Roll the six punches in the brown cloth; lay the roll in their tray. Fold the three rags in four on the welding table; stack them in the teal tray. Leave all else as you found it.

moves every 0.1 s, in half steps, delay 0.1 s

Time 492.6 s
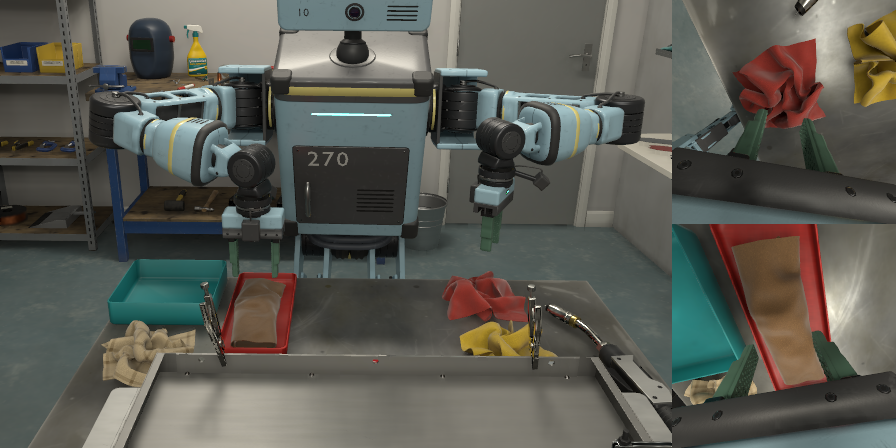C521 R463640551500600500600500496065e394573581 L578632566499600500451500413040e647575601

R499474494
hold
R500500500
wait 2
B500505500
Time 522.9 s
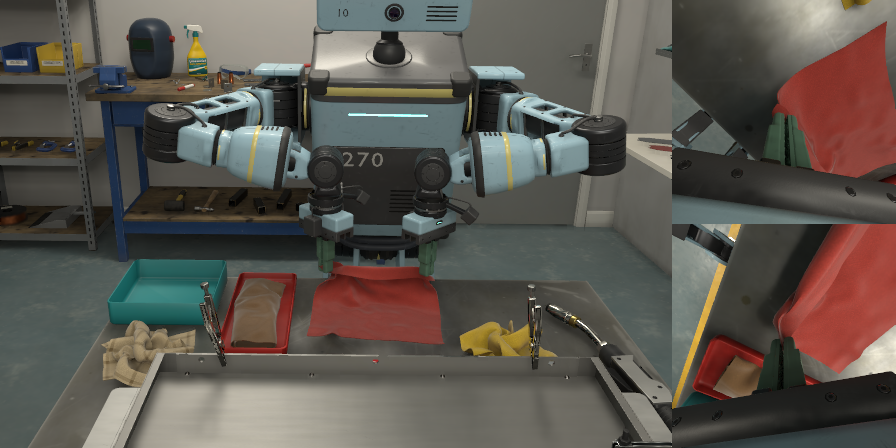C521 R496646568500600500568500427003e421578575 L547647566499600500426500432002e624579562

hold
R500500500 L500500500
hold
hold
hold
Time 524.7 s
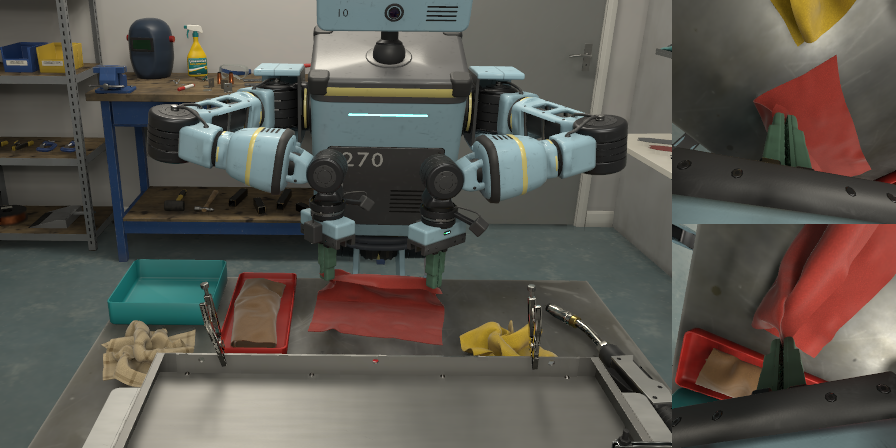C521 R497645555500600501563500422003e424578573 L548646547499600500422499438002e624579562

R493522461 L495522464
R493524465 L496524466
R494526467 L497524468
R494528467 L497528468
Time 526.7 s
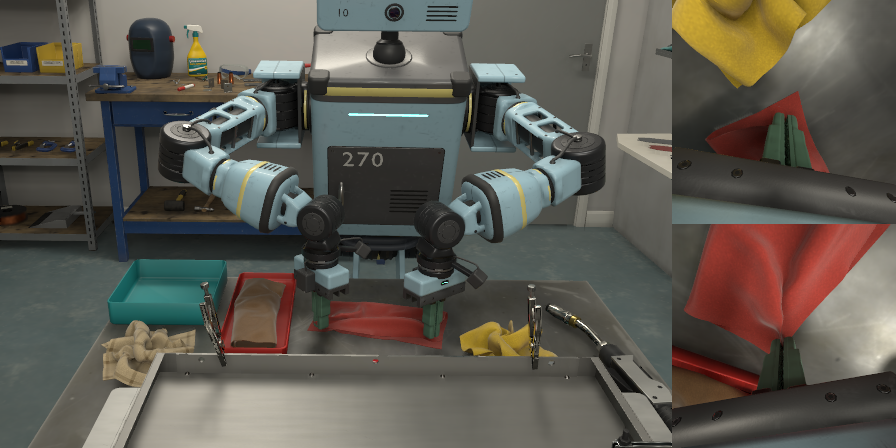C521 R495661537500600501560500420003e429586571 L545662529499600500419499441002e614587559

L503506496499502498500
hold
hold
hold
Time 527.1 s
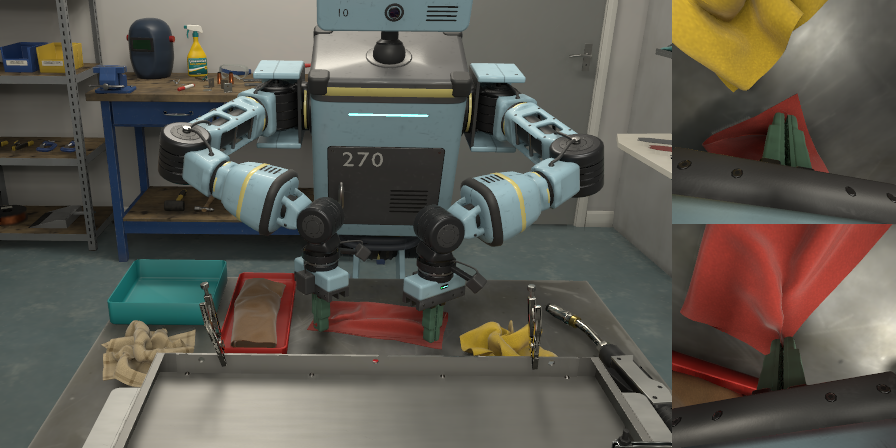C521 R495662537501600500559500419003e429587571 L545663528499600500418499442002e614588559

R500500500500500500510 L502498499500500500505
R500500500500500500505
R500500500500500500508 L500500500500500500508
R500500500 L500500500
hold
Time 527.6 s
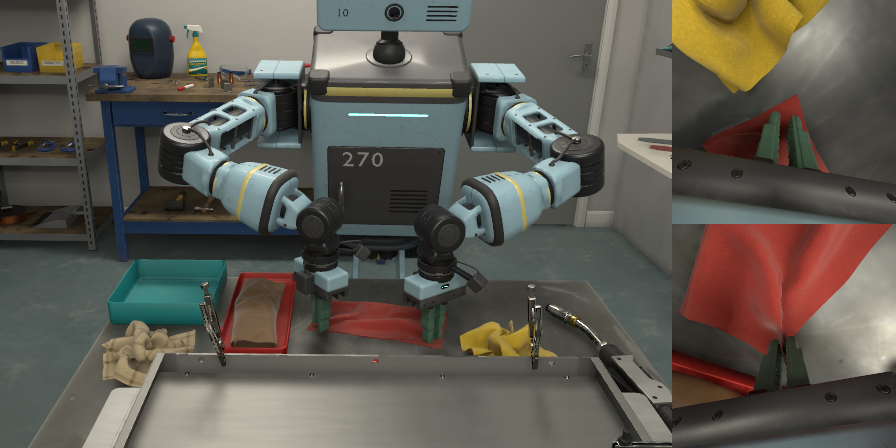C521 R494662537500600500559500419013e429587571 L546663528499600500418499442013e614588560

hold
R500500500500500500508 L500500500500500500508
hold
hold
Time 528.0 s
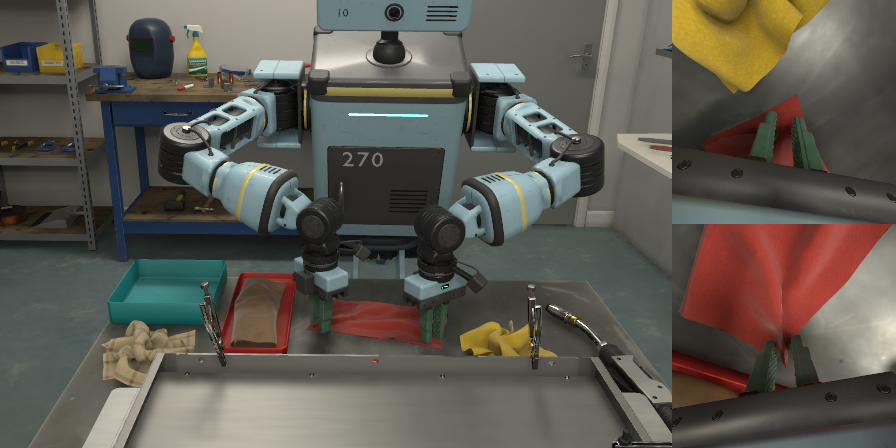C521 R494662537500600500559500419021e429587571 L546663528499600500418499442021e614588560

hold
R497500499500500500507 L502500499500500500507
hold
hold
hold
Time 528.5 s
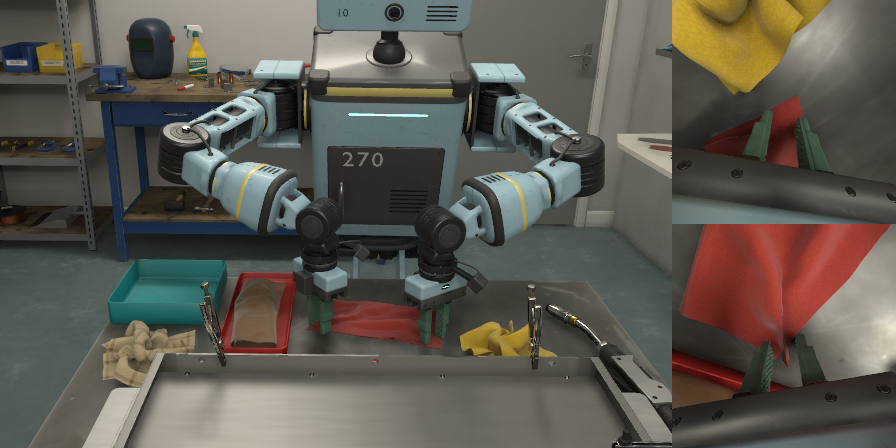C521 R494662537500600500559500419028e428587571 L546663528499600500418499442028e614588560

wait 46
R500500500500500500503 L502498499500500500503
R499498498
R497488499 L501488497500500500505
R497472499 L501472497
R497460499500500500503 L504460498500500500506
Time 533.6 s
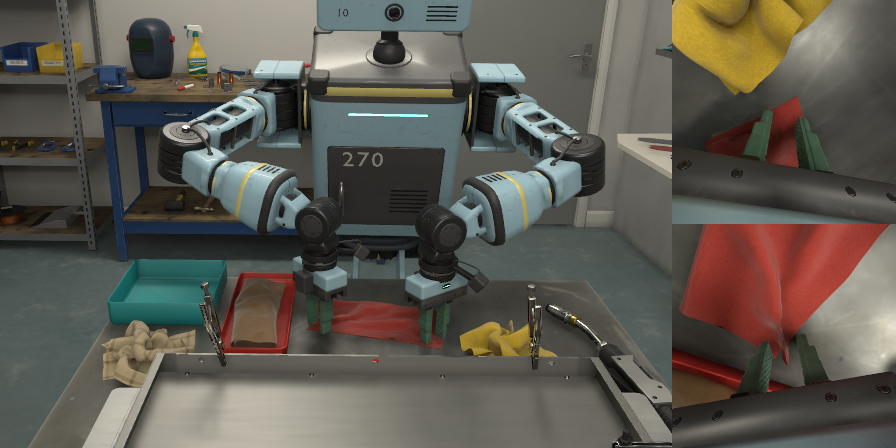C521 R494661537500600500559500419031e428586571 L546662528499600500418499442028e615587560

R496456497 L504458498
R491458496500504500500 L507460501
R480464492501508502500 L514466509502504499500
R468468490501516502503e480476510 L522470516500508500503
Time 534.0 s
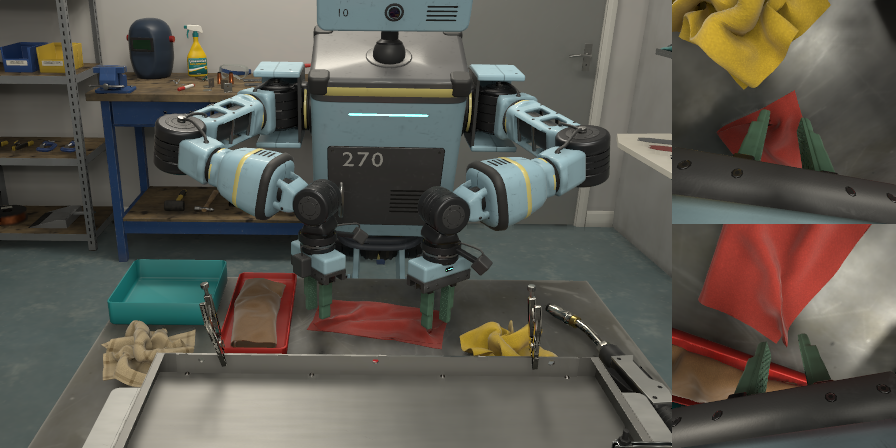C521 R493652537500600500558500418034e426582572 L547653527499600500418499443034e617583560

R454468485500524500500 L532472522500512500500
R444470484500530500500 L540474529500516500500
R434472482500534500500 L543476534500518500500
R432474481500536500503 L541480535502518499503e547480521
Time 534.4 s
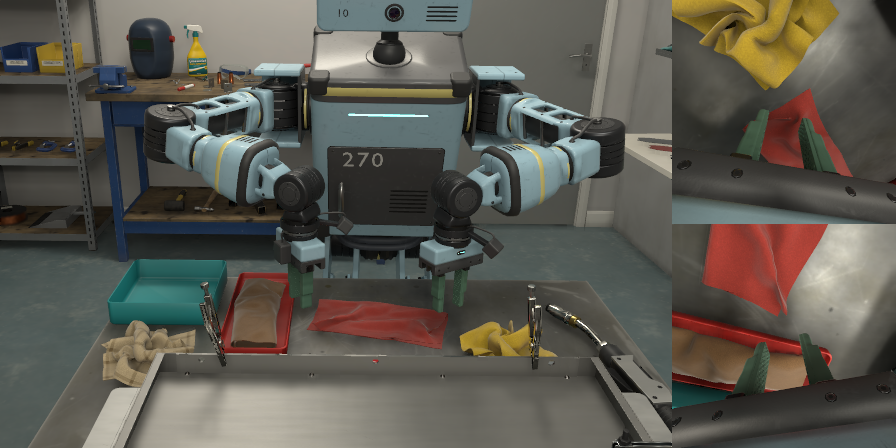C521 R484645534500600500544500410037e421578575 L554647532499600499414499450037e624579562

R437476483500534500500 L540482533502518499500
R447480485500528500500 L535484529500516500500
R458486488500522500500 L527490522500512500500
R472494494501516502500 L518494513502508499500
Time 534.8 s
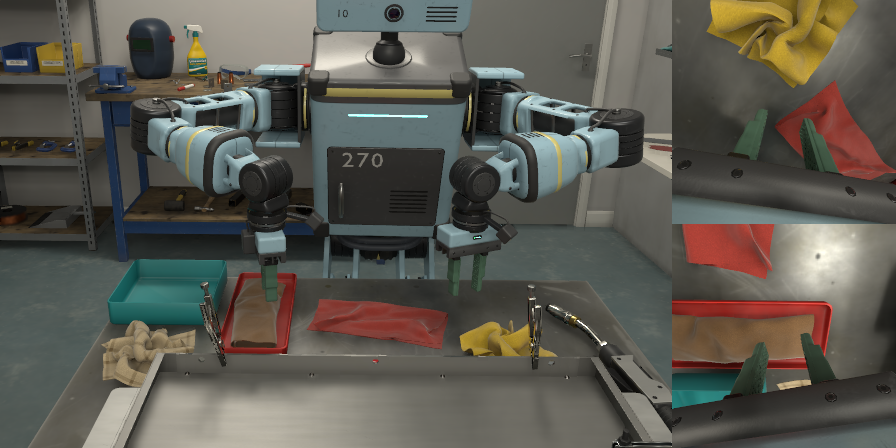C521 R470640531501600500521500402040e413576581 L562643539499600499408499462040e634576567

R487498497 L508498507
hold
hold
hold
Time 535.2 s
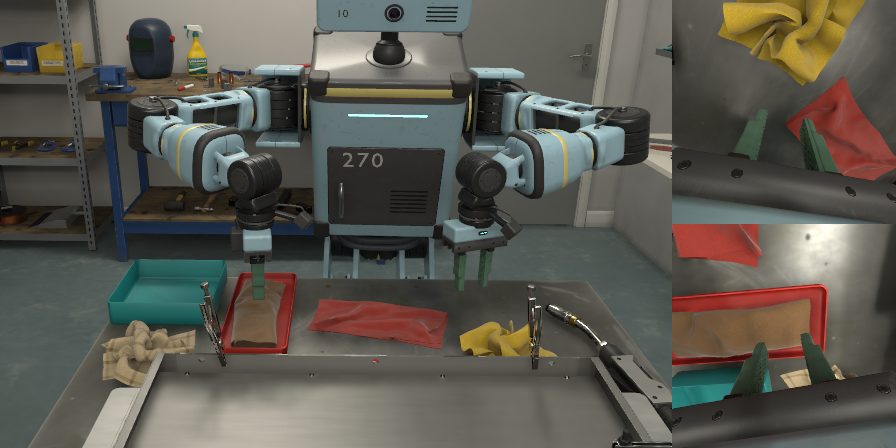C521 R467639530500600501513501401040e412576582 L565642541499600500406499465040e637576568

R504500503501492497500 L498500501497504499500
R507500505503484496500 L497500504496508500500
R511502508504478495500 L496500505493510499500
R514502509506476495500 L494500505491512500500
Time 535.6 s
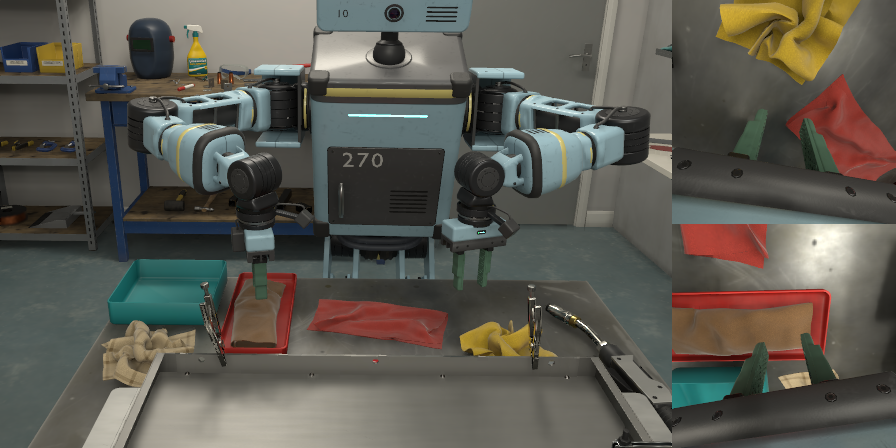C521 R468639530502600502521502402040e412576582 L564642541499600498405499468040e637576568

R515502508506472495500e506498495 L492502506491514500500
R520502508505470493500 L490502507491514500500
R522502507507468492500 L488502508488516499500
R521504510509466491500 L487502509488516499500
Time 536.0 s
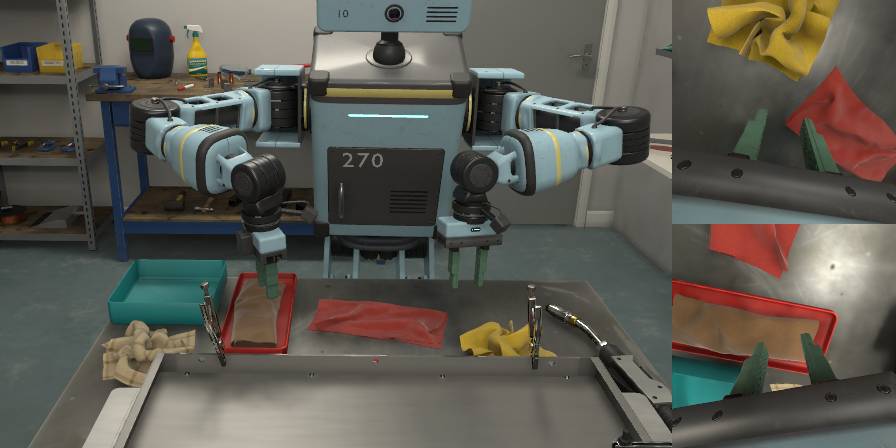C521 R472640532506600507542504409040e413576581 L562642543499600491402497479040e637575568

R523504510507464492500 L484502508488518499500
R526504511507464492500 L482502509488518499500
R528504510509464491500 L482502509488518499500
R529504512509464491500 L482502509488518499500
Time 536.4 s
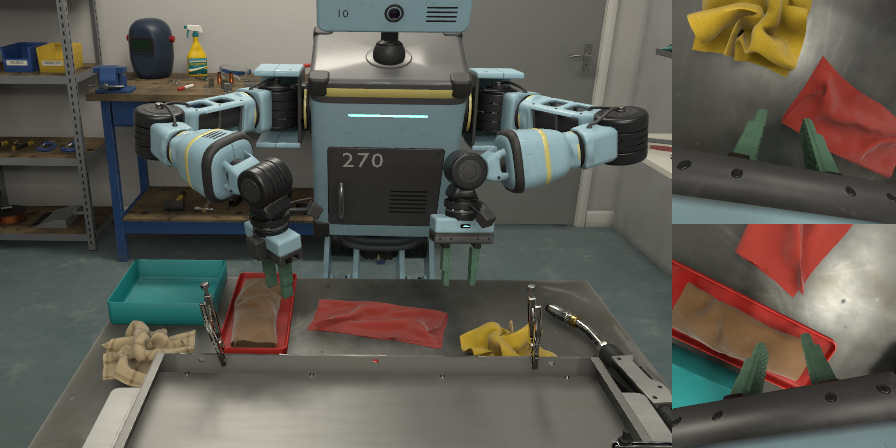C521 R477641534509598515565505424040e416578579 L559643545498598482400496492040e636575568

R531504511507464492500 L480502510488518499500
R532506510508464494500 L479504511488518499500
R531506509508466494500 L476504510488516499500
R531506509507468492500 L476504510490516498500
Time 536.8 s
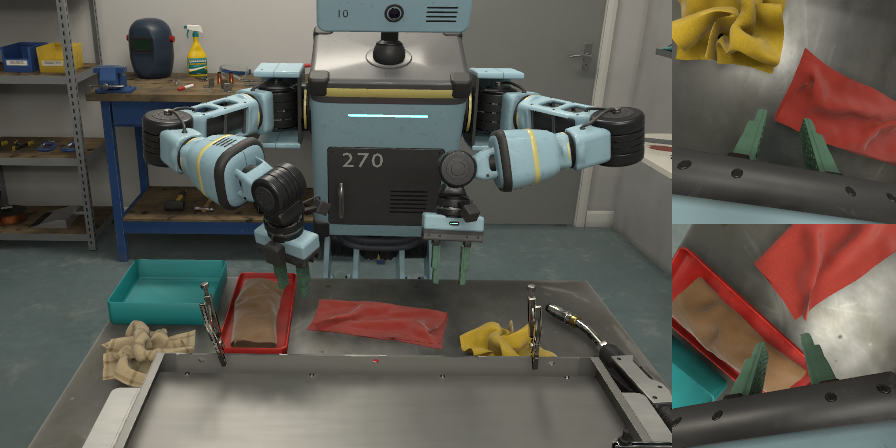C521 R483642537510597523583505445040e421580575 L555644547495596474400497506040e634576567

R531506509507470492500e528502484 L476504510490516498500e482494491
R533508508506472495500 L474504511491514500500
R535506507504476495500 L476502510491512500500
R535508507504478495500 L476506510493510499500
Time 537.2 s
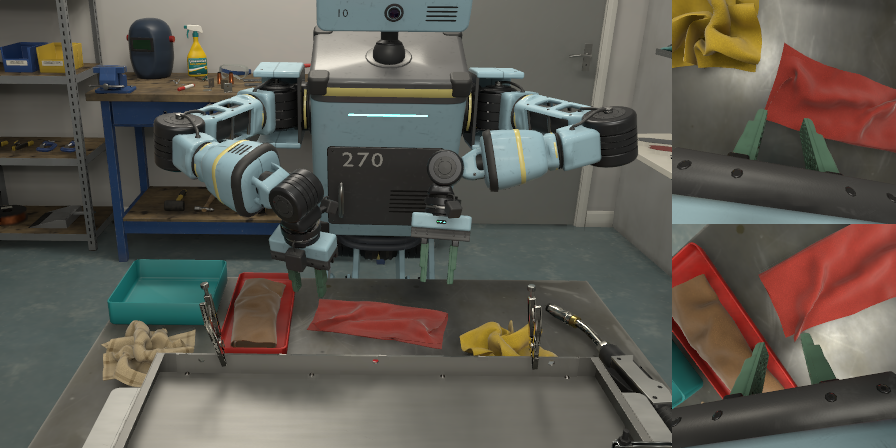C521 R490643538509595530593503464040e427581571 L549644549492594468401498517040e629575564

R534508505504482495500 L475506508495508498500
R533508503503488496500 L472506508496506500500
R535508502501492497500 L474506507496504502500
R537510501 L474508507498504501500
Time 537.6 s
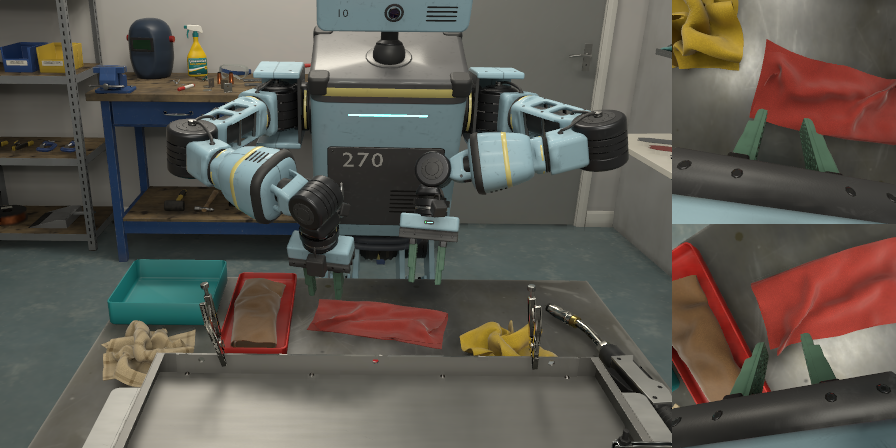C521 R499645539508594533597500476040e435584568 L543646552491593464403499523040e623577562

R540516499500498500500 L469512505
R545520495 L460518505
R550526492 L455526505
R553530493 L454530506
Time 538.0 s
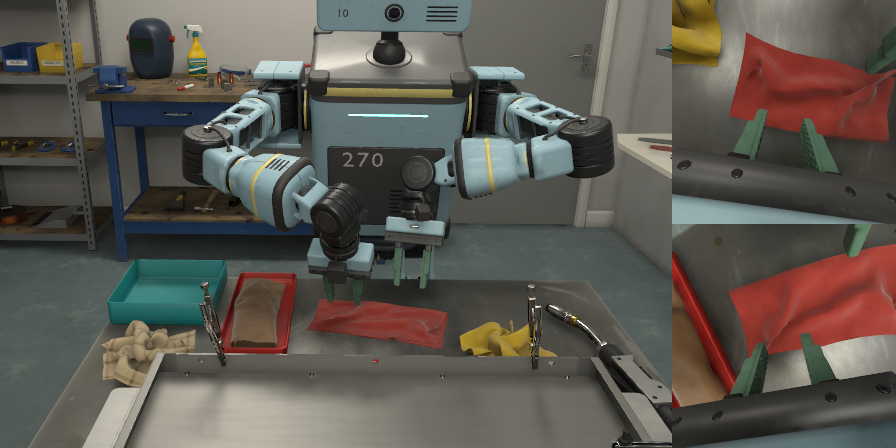C521 R508649538508594534597500477040e444587565 L535650553490593464403499524040e614580559

R552530496 L454530506
R548526493 L457526504
R537522494 L466522504
R527518495 L477516503
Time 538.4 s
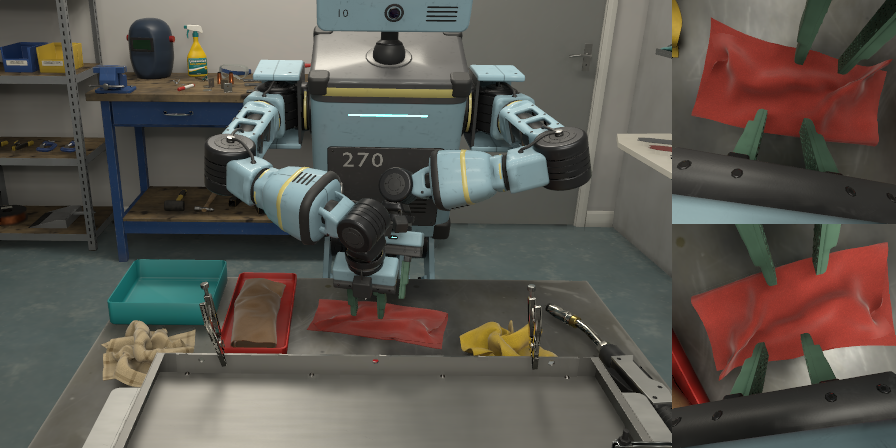C521 R518654537508594534597500477040e452590563 L527655554490593464403499524040e606584557

R514508497 L488508502
R504502500
hold
L500500500
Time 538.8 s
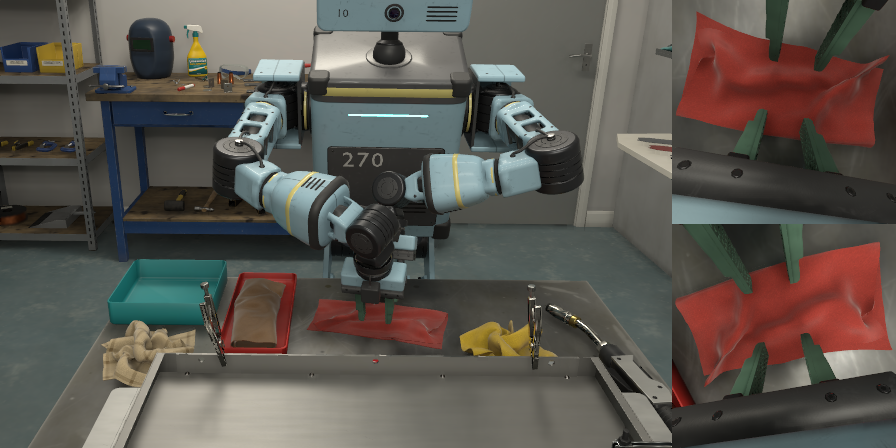C521 R520656536508594534597500477040e456591563 L524656554490593464403499524040e603586557

L500502500
R500504500 L500506500
R499510498 L500510500
R499516498 L500514500
R500520500 L501518502
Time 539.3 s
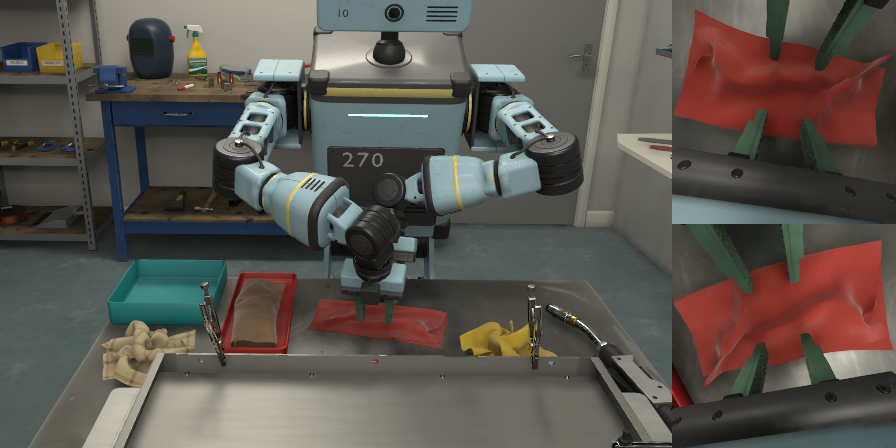C521 R520657536508594534597500477040e456592563 L524658554490593464403499524040e603587557

R500520500 L499520503
R499518498 L499520503
R501514497 L500516500
R502512499 L500510500
